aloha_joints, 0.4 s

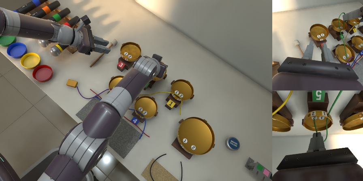R joints -13 83 -12 33 -1 34 -5, 785 -24 132, 66 14 -74, -29 95 -8, 3. L joints 12 41 25 73 100 34 52, 678 191 130, 71 -41 -57, -50 -87 1, 30. Torso joints 665. Camera 401 -199 749, 34 22 -91, 71 -69 10
[0.203, 0.713, 0.441, 1.273, 1.738, 0.590, 0.907, 0.32, -0.227, 1.443, -0.211, 0.574, -0.021, 0.591, -0.086, 0.03, 0.665]

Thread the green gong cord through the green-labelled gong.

[0.203, 0.714, 0.441, 1.272, 1.738, 0.590, 0.907, 0.32, -0.225, 1.411, -0.196, 0.625, -0.030, 0.484, -0.082, 0.00, 0.665]
